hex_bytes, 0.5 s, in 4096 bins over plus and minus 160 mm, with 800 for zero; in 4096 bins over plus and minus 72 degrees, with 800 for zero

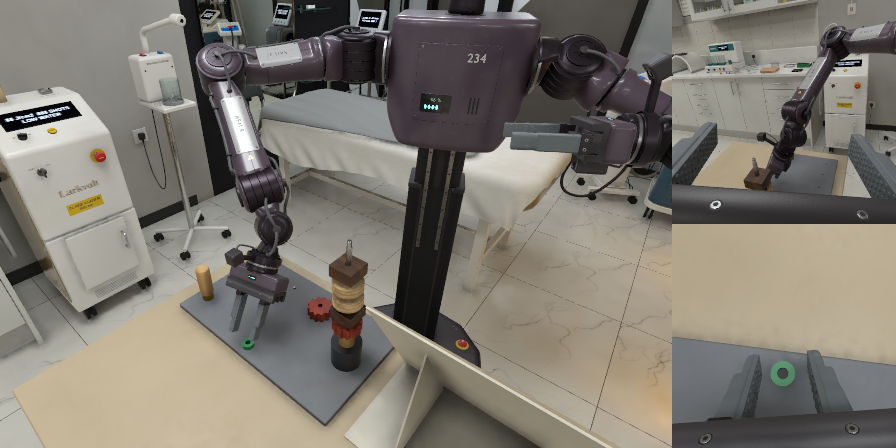R -176 590 534, -27 82 -51, -89 0 46, 38. L 249 188 519, -95 7 30, 31 21 93, 110. Base. Camera 1448, 0 54 84, 100 -1 0

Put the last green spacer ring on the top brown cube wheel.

8027F8809800800800A7C800800800800800800000800800800
